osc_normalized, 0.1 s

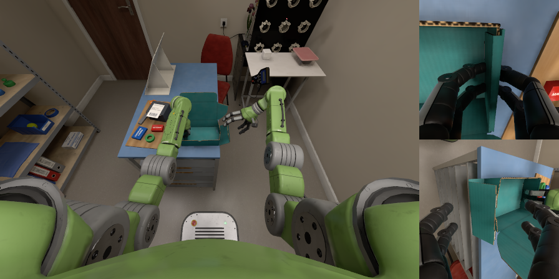R 587 -130 960, -7 63 -77, -5 77 64, 109, tips 18 -62 147, 18 62 147, -18 62 147, -18 -62 147. L 598 168 873, 7 15 -99, -2 99 14, 2, tips 19 9 146, 18 -10 146, -18 -9 145, -18 9 146. Base. Head 0 57. Camera 104 -1 1577, 54 0 -84, 0 -100 0

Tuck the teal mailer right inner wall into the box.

[-0.003, -0.005, -0.041, 0.085, 0.004, 0.009, -0.73, 0.000, 0.000, 0.000, 0.000, 0.000, 0.000, 0.000, 0.000, 0.000, 0.000, 0.000, 0.000, 0.000, 0.000, 0.000, 0.000, 0.000, 0.000, 1.00, 0.000, 0.000, 0.000, 0.000, 0.000, 0.000, 0.000, 0.000, 0.000, 0.000, 0.000, 0.000, 0.000, 0.000, 0.000, 0.000, 0.000]
